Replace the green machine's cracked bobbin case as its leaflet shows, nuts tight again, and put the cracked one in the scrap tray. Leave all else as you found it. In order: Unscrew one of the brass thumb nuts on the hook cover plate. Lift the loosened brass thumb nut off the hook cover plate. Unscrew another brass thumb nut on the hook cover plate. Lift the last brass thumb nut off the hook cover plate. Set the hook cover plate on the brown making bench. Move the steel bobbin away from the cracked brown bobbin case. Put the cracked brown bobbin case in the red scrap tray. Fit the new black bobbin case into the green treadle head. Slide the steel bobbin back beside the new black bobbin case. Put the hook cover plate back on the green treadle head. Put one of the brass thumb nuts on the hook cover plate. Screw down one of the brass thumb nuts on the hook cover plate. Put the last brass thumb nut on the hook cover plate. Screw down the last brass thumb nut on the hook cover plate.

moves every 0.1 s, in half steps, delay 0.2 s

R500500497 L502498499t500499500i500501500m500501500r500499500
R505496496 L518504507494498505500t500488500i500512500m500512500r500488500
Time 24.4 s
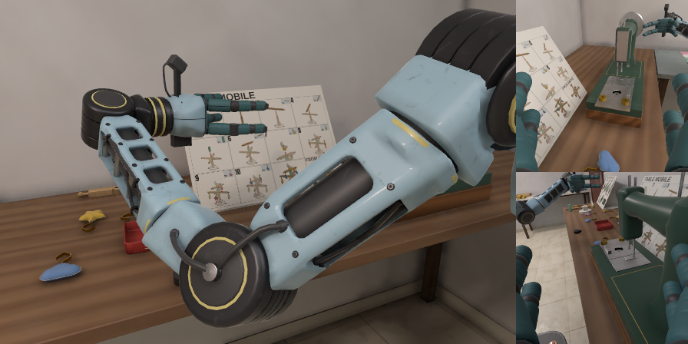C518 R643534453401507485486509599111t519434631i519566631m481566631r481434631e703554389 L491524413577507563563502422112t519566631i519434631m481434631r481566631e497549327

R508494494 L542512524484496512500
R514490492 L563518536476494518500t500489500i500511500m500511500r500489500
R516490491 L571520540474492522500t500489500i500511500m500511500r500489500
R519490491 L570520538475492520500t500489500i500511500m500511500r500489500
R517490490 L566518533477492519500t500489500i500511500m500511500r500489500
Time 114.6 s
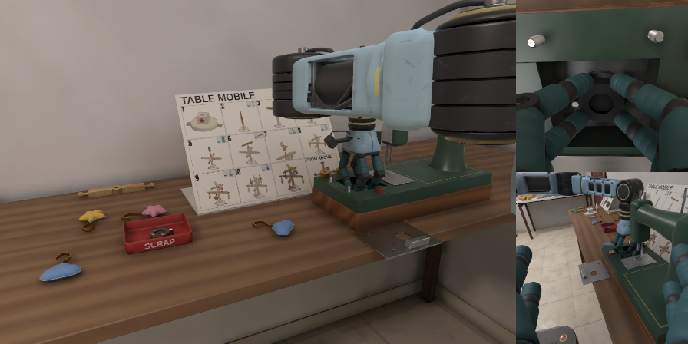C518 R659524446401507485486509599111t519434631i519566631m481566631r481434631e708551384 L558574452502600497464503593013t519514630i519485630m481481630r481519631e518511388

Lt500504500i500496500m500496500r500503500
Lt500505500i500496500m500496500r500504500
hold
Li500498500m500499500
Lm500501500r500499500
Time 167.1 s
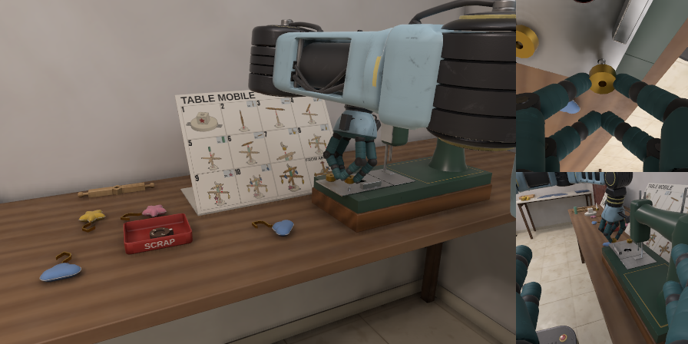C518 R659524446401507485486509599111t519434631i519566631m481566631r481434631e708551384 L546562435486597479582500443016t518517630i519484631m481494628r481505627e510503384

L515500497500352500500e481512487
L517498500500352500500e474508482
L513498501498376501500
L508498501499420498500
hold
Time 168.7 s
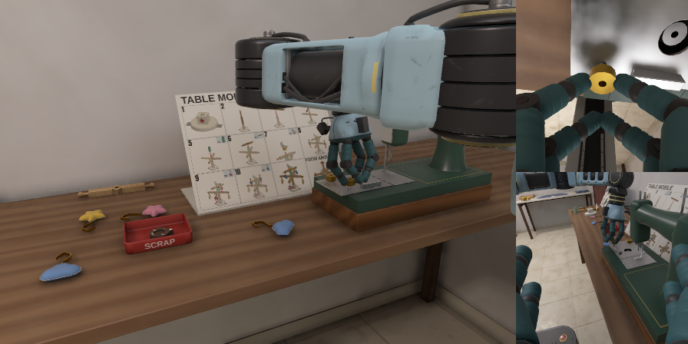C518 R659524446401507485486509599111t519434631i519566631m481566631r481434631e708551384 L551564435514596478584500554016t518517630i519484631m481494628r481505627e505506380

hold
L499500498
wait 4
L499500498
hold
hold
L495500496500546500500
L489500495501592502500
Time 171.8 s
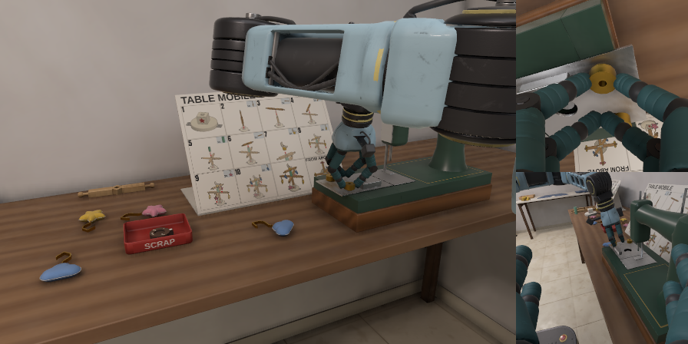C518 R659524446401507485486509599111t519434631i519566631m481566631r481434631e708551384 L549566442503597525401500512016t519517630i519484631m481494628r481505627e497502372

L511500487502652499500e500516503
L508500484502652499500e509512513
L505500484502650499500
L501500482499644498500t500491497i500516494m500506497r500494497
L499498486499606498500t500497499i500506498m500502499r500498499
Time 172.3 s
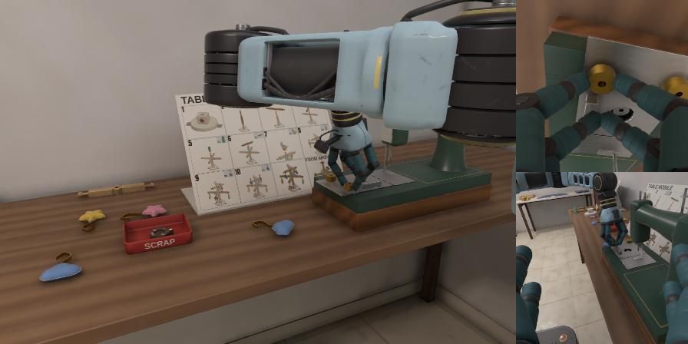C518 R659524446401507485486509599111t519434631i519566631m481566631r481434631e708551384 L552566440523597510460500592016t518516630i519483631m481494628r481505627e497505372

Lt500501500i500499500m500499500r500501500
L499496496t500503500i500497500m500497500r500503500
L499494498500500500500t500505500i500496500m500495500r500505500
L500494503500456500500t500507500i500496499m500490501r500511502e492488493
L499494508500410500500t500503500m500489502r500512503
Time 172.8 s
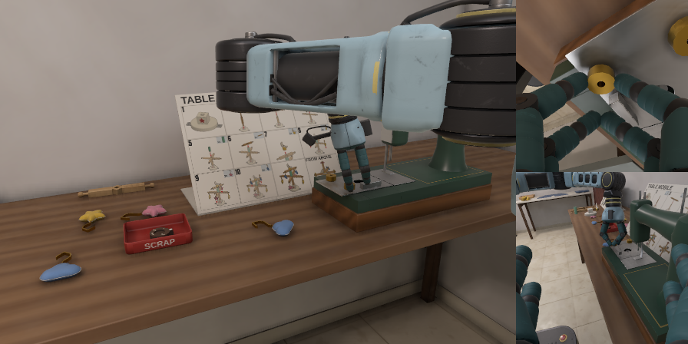C518 R659524446401507485486509599111t519434631i519566631m481566631r481434631e708551384 L553566438525597496515500599021t518518630i519480632m481491628r481507627e499506375

L497494512500374500500m500490503r500511503
L494492512502356499500r500507502
L491494511502350499500r500504501e487482485
Re500498500 L490494510502350499500t500500501m500498501e496478495
L486496508502348499500r500502501e506474505
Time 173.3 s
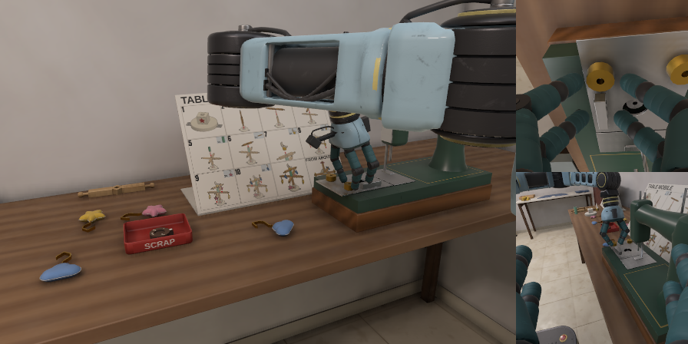C518 R659524446401507485486509599111t519434631i519566631m481566631r481434631e708551384 L552565440521597513450500586029t518522630i519477631m481479631r481520630e496503371

L484500505502348499500m500499500
L482498503502348499500
L482498499502348499500
L481498494502348499500e532490534
L483498490500348500500e537490537
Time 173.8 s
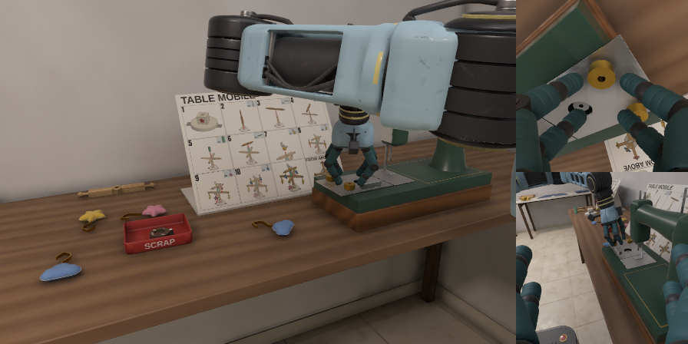C518 R659524446401507485486509599111t519434631i519566631m481566631r481434631e708551384 L549565442500597525400500500029t518522631i519477631m481478631r481523631e498500373

L485498486500348500500
L488498484501348502500
L490498483501348502500
L493498480501348502500e537506530
L497500480501348502500e534506527
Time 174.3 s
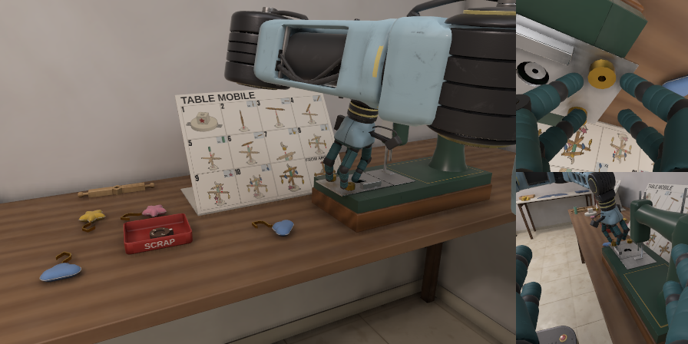C518 R659524446401507485486509599111t519434631i519566631m481566631r481434631e708551384 L545564440478597512450500413029t518522631i519477631m481478631r481523631e505499380

L502500479501350502500
L506500481500350500500
L509500481500350500500
L511502485500350500500e506518505
L513504488500348500500e498514501
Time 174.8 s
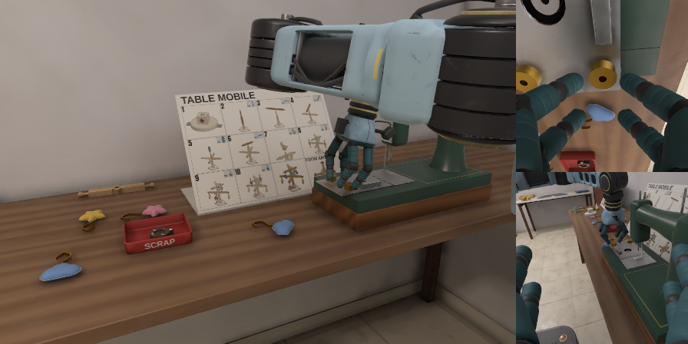C518 R659524446401507485486509599111t519434631i519566631m481566631r481434631e708551384 L545564436478597487550500414029t518522631i519477631m481478631r481523631e510502384

L515504489500348500500e493514498
L515506494500348500500t500494500i500504501m500505500r500494500e483512490
L516506498500350500500
L516506501500358500500t500494499m500505500
L510504500499396498500t500499500i500505500m500505500r500495500
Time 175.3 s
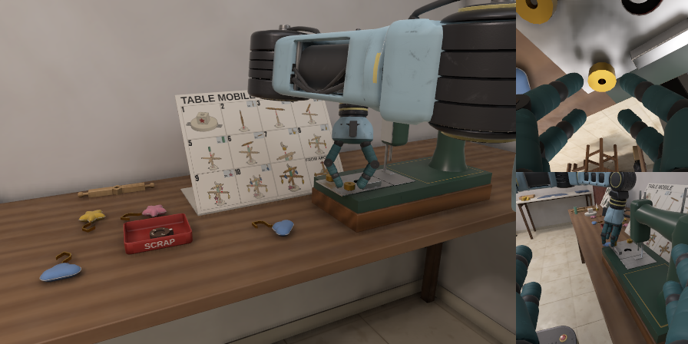C518 R659524446401507485486509599111t519434631i519566631m481566631r481434631e708551384 L549565434500597475600500500025t518520631i519478631m481479631r481521631e508505383

L504502499499440498500t500498499i500502499m500501499r500498499
Lt500493498i500510497m500507498r500491497
Lt500488496i500516494m500514495r500485494
Lt500485494i500519492m500517493r500482492
Lr500487494
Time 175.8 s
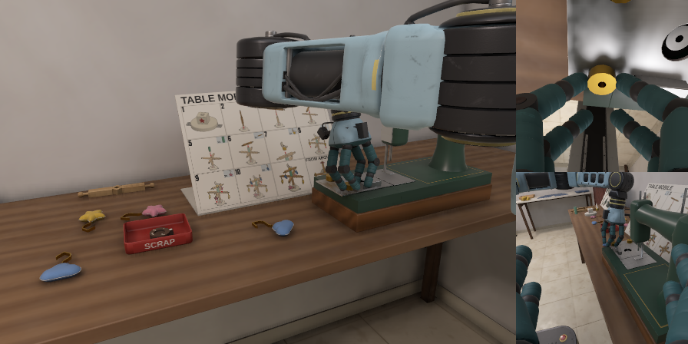C518 R659524446401507485486509599111t519434631i519566631m481566631r481434631e708551384 L551566435514597478584500554019t518517631i519482631m481486630r481513630e505506380

L496498495500524500500t500486495i500519492
L491498494501570502500
L485498493501610502500e526490523
L482498496501636502500t500487495i500518493m500508497r500493497e529486523
L482498499500646500500m500507497e527486520
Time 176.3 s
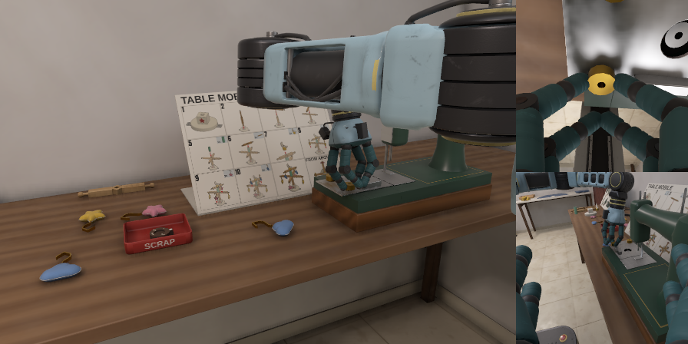C518 R659524446401507485486509599111t519434631i519566631m481566631r481434631e708551384 L550566434507597475596500528017t518516631i519483631m481493627r481505627e507506382

L480498503500650500500i500517493m500506497r500494497e522486516
L482498506500652500500t500488496i500516494
L483498510500652500500r500495498
L487498512501652502500m500505498
L491498514501650502500t500488496i500515495e490484493
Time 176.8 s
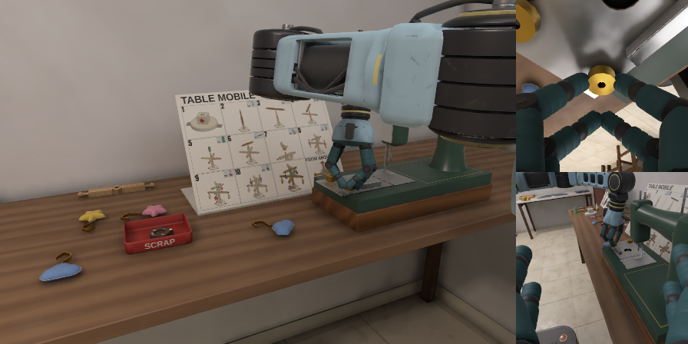C518 R659524446401507485486509599111t519434631i519566631m481566631r481434631e708551384 L546566435485597479580500440017t518516631i519483631m481493628r481505627e510503384

L492498516501650502500t500489496i500514495m500504498r500496498e483480487
L497498517500650500500e477482482
L500500517500652500500i500513495m500503498r500497498e470486475
L505498516500652500500t500490497i500512496m500503499r500497499
L508498514500652500500
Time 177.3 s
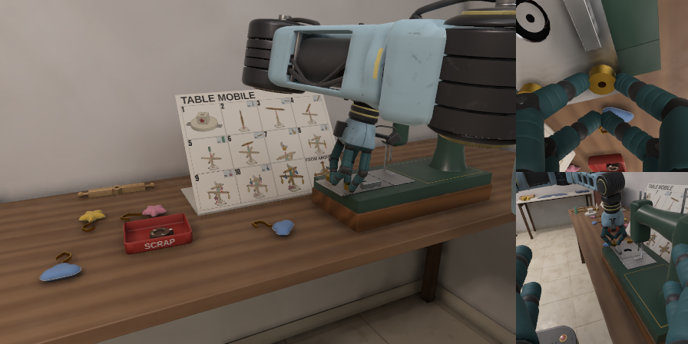C518 R659524446401507485486509599111t519434631i519566631m481566631r481434631e708551384 L545566439474597503489500401017t518516631i519483631m481493628r481506628e506500381

L511500512500652500500
L514500509500652500500e465500466
L516500505502652499500t500491497i500512496m500502499r500498499
L517498503502650499500t500492497i500511496m500501499r500500499
L519498499502650499500i500510497m500500499r500501500
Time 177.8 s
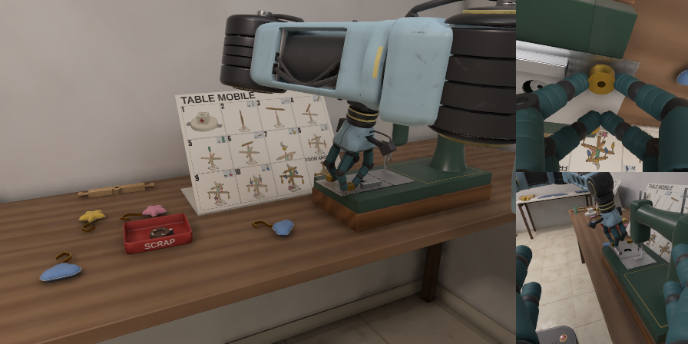C518 R659524446401507485486509599111t519434631i519566631m481566631r481434631e708551384 L547566442489597523408499461017t518516631i519482631m481493628r481506628e499500375

L518500494502652499500t500493497i500509497m500499500e484512482
Re500498500 L516498491502652499500t500492497i500510496m500501500r500499500
L513498488502652499500t500490497i500514495m500504499r500496499
L511498485502652499500t500487496i500517494m500508497r500493497
L509500481502652499500i500518493r500493497
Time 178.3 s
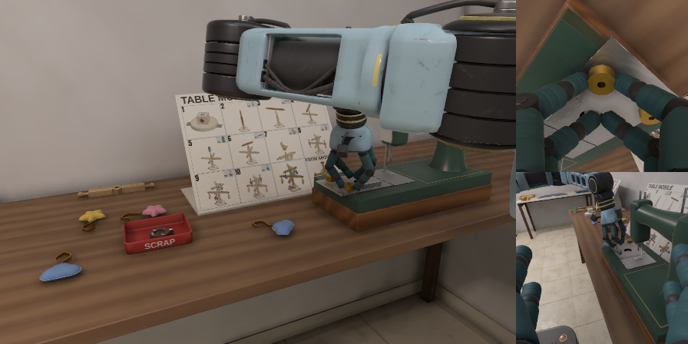C518 R659524446401507485486509599111t519434631i519566631m481566631r481434631e708551384 L551566442515597520420500560018t519516631i519482631m481492628r481507628e496502371

L505500479502652499500t500489496i500516494m500506498r500495498
L501498482500628497500t500495498i500509497m500502499r500497499
L501496487500582497500t500501500i500500499m500499500r500501500
Lt500502500i500498500m500497500r500502500
L499494496t500504500i500496500m500496500r500504500
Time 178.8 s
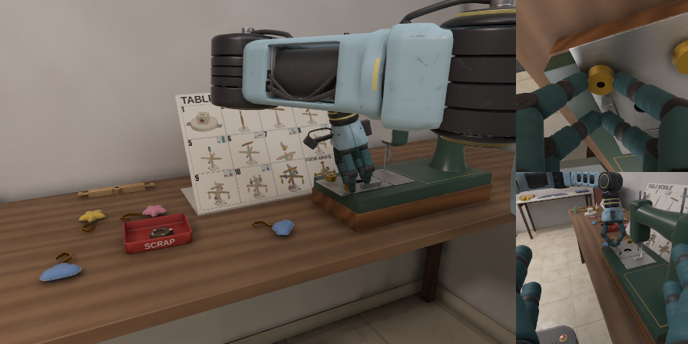C518 R659524446401507485486509599111t519434631i519566631m481566631r481434631e708551384 L553566438526597498505500600018t519516631i519482631m481493628r481506628e499506374

L500494500501480502500t500506500i500494500m500491501r500510501
L499494506501432502500t500506499m500490502r500512502e486486488
L498494511501390502500t500503500i500499500m500490503r500511503
L495492514500364500500m500493502r500508502
L492494513499354498500t500499500m500495501e484480482
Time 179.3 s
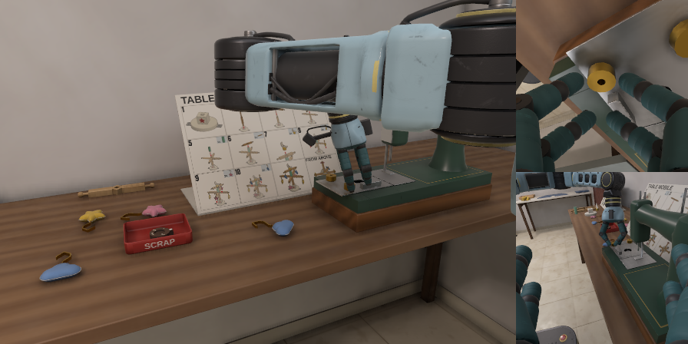C518 R659524446401507485486509599111t519434631i519566631m481566631r481434631e708551384 L553566438525597501496500600031t519523631i519476631m481484629r481516629e497505373

Re500500503 L487494512500350497500e493476490
L485496511502348499500r500502500e503472500
L485498506502348499500
L482496503502348499500
L482498499502348499500
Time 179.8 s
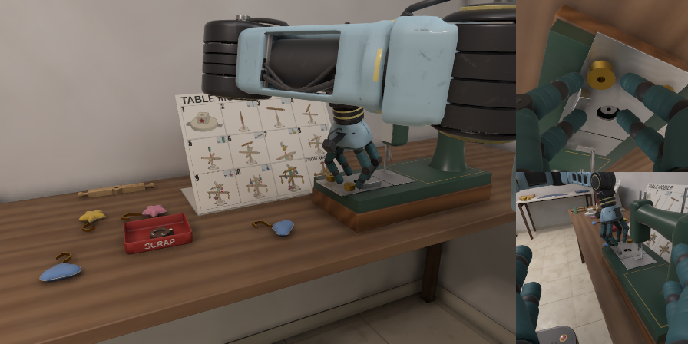C518 R659524446401507485486509599111t519434631i519566631m481566631r481434631e708551384 L551565442512597522413500550029t519523631i519477631m481478631r481522631e496500371

L482498496500348500500
L482500493500348500500e537488537
L485500489500348500500
L485498486501348502500
L488498484501348502500
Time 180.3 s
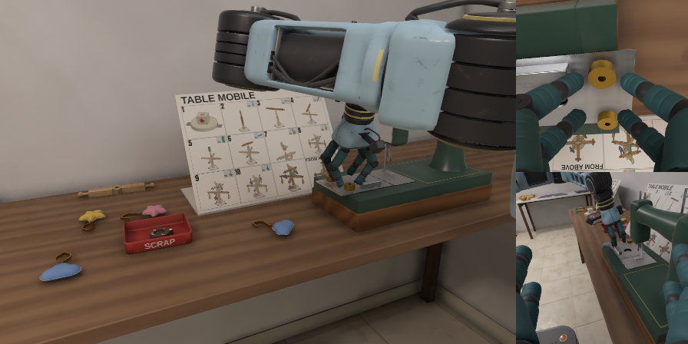C518 R659524446401507485486509599111t519434631i519566631m481566631r481434631e708551384 L547565442487597522413500450029t519523631i519477631m481478631r481523631e501498377

L491498481501348502500e539504533
L497500480501348502500
L501500477501348502500
L505500479500350500500
L506498481500350500500e517516513
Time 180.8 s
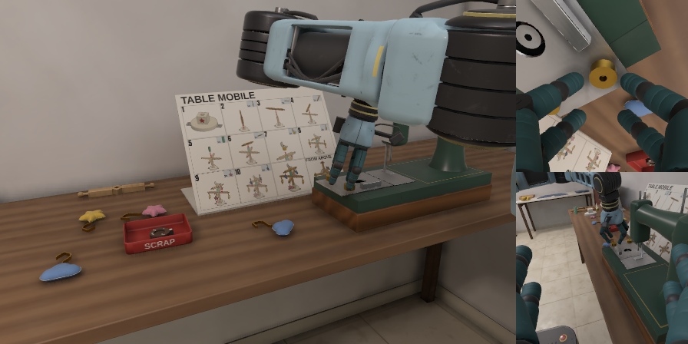C518 R659524446401507485486509599111t519434631i519566631m481566631r481434631e708551384 L545565438474597499501500400029t519523631i519477631m481478631r481523631e509499383

L510500483500350500500e510512507
L512502486500348500500e506510505
Re498500501 L515504489500348500500
L516506491500348500500
L516504495500350500500t500495500i500506500m500504500r500496500
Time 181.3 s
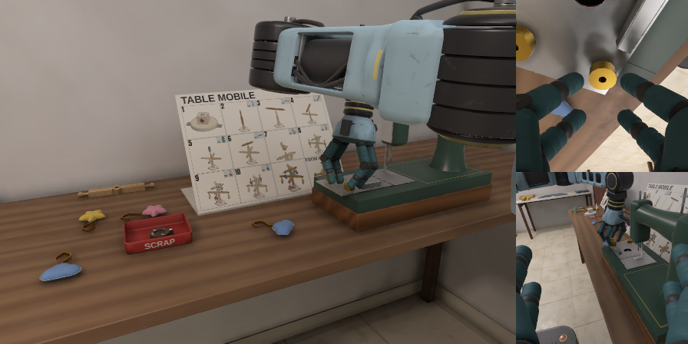C518 R659524446401507485486509599111t519434631i519566631m481566631r481434631e708551384 L547565435490597476592500460029t519523631i519477631m481478631r481523631e510502384

L516506498500350500500
L513504501498374501500t500495500m500504500r500496500
L508504501497418500500t500495500i500505500m500504500r500496500
Lt500500499i500501499m500504500r500496500
Lt500499499i500502499m500501500r500498500
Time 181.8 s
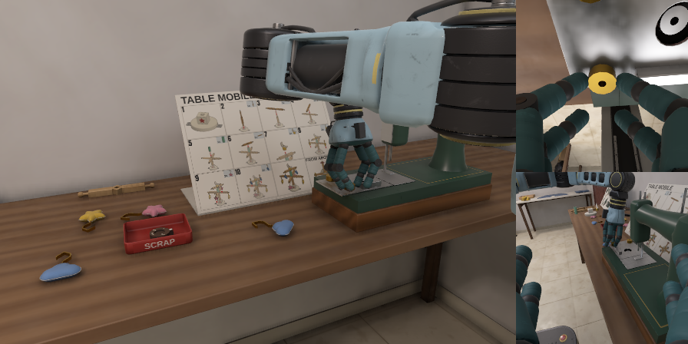C518 R659524446401507485486509599111t519434631i519566631m481566631r481434631e708551384 L551566435512597477587500549021t519518631i519481632m481482631r481518631e506504381

L499500498t500495498i500510496m500506498r500494498
Lt500489497i500518494m500512495r500488495
L498498497502508499500t500486495i500522491m500517492r500483492
L494498495502546499500m500513494r500487494
L490500493503592500500i500522491
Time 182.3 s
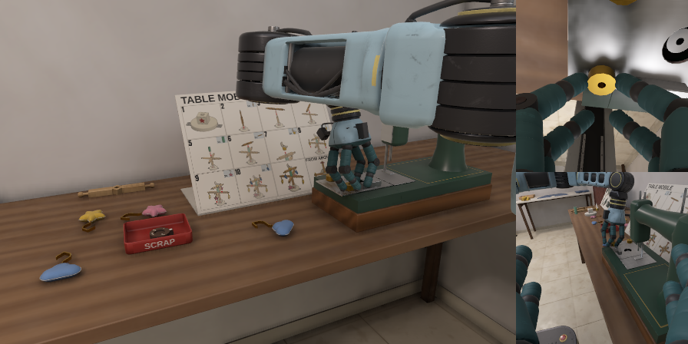C518 R659524446401507485486509599111t519434631i519566631m481566631r481434631e708551384 L551566435514596478584500554018t519517631i519482631m481490628r481510628e506504381

L485500493501626502500i500521491
L482498496500642500500e528492522
L483498500500648500500e526484518
L482498503500650500500e517484513
L483498507500652500500e509484506
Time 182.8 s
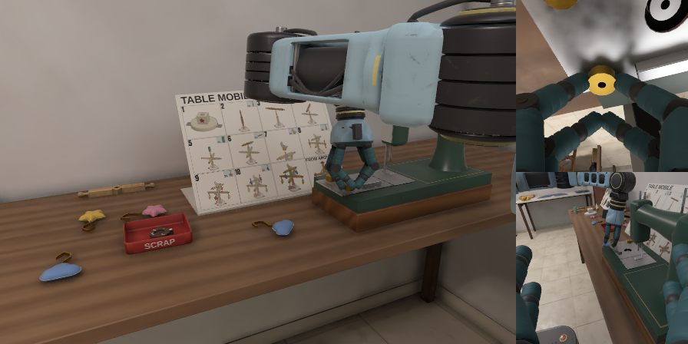C518 R659524446401507485486509599111t519434631i519566631m481566631r481434631e708550384 L548566434497597474599500489017t519517630i519483631m481494626r481506626e510504384

L485498511500652500500e499486498
L488498514500652500500e495486496
L492498516501652502500e483488487
L495498516501652502500e477488482
L499498516500652500500e476486480
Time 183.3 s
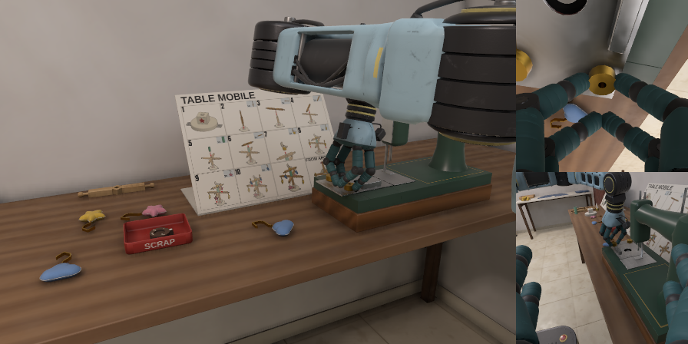C518 R659524446401507485486509599111t519434631i519566631m481566631r481434631e708551384 L545567437477597490540500408017t519517630i519483631m481494626r481506626e509501383

L502498516500650500500
L506498515500650500500
L509498513500650500500
L513498511500652500500e462502465
L515498507500652500500e465500466
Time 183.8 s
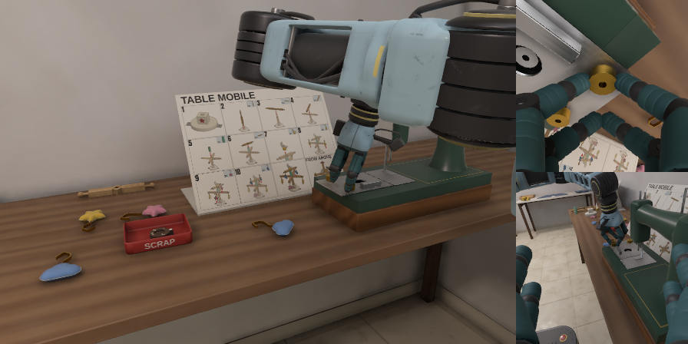C518 R659524446401507485486509599111t519434631i519566631m481566631r481434631e708551384 L545567441480597515440500420017t519517630i519483631m481494626r481506626e503499378

L515498504502652499500e469500468
L517498500502652499500
L516498495502652499500
L515498494502650499500
L513498491502650499500
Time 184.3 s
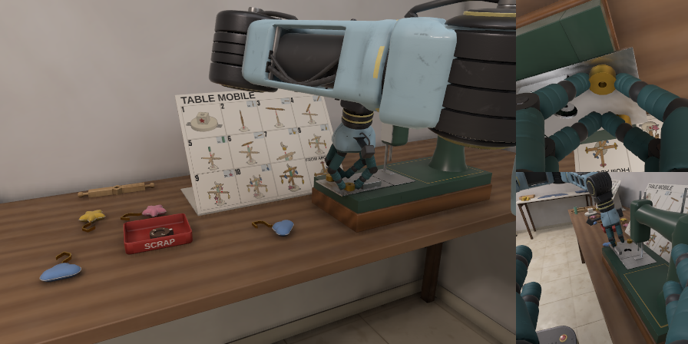C518 R659524446401507485486509599111t519434631i519566631m481566631r481434631e708551384 L549567442503597525401500512017t519517630i519483631m481494626r481506626e497500372

L512498486502652499500e501516502
L508498484502652499500
L506498481502652499500
L504498482502644499500t500490497i500516494m500505498r500495498
L502498486500606497500t500497499i500506498m500502499r500498499
